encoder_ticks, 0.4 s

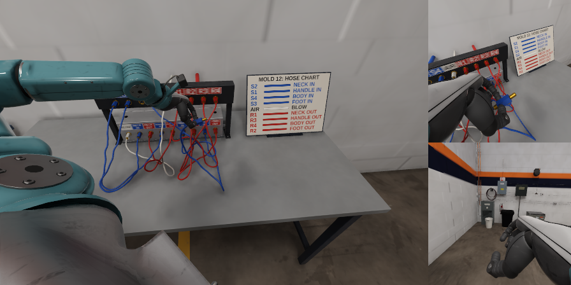R joints -36 42 38 134 20 -48 85, 395 -476 1066, 68 21 -70, 52 -81 26, 16, tips 17 25 106, 17 69 108, 6 43 74. L joints 58 102 -59 127 71 -50 91, 410 408 1108, 22 -48 -85, -73 -66 19, 4, tips 18 -34 106, 19 -60 108, 6 -45 62. Torso joints 387. Base. Head 42 42. Camera 105 56 1450, 55 50 -67, 67 -74 0
1638,2530,2481,3573,2273,1501,3019,16,17,25,106,17,69,108,6,43,74,2712,3211,1373,3496,2855,1479,3089,4,18,-34,106,19,-60,108,6,-45,62,387,0,0,2048,2527,2527

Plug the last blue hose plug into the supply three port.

1637,2531,2482,3574,2274,1500,3020,16,17,24,106,17,70,108,6,43,74,2733,3245,1355,3495,2818,1382,3249,0,18,-43,101,21,-49,101,6,-46,62,386,0,0,2048,2526,2527
